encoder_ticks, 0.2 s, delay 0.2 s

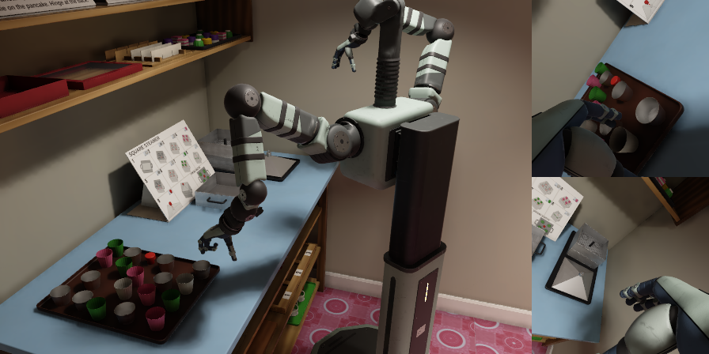R joints 170 39 64 107 83 -32 -27, 402 -202 517, -1 0 -100, 100 0 -1, 81, tips 13 -10 103, 18 89 104, 3 90 105, -11 90 102. L joints 157 50 -90 126 -58 13 -67, 184 535 127, 0 1 -100, -91 -41 0, 81, tips 13 11 103, 20 -89 104, 5 -89 105, -9 -34 56. Torso joints 778. Base. Camera -763 1104 863, 71 -56 -42, -63 -78 -3
3977,2491,2771,3270,2990,1689,1740,81,13,-10,103,18,89,104,3,90,105,-11,90,102,3830,2615,1021,3485,1394,2191,1284,81,13,11,103,20,-89,104,5,-89,105,-9,-34,56,778,0,0,2048

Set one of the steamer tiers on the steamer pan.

3979,2493,2771,3272,2991,1688,1740,81,13,-10,103,18,89,104,3,90,105,-11,90,102,3830,2616,1018,3486,1391,2191,1280,81,13,10,103,20,-89,104,5,-89,105,-9,-34,56,778,70,-28,1890
